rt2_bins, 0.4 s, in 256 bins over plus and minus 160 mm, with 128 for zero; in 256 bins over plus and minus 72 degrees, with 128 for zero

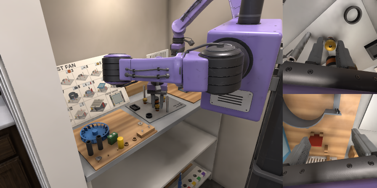R 432 -362 172, 0 0 -100, 0 100 0, 94. L 399 -41 41, 0 0 -100, 93 36 1, 31. Base. Camera -16 702 522, 51 -74 -44, -84 -55 -5

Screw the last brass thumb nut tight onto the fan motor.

0 128 128 128 128 128 128 0 128 128 128 128 128 213 170 128 128 128
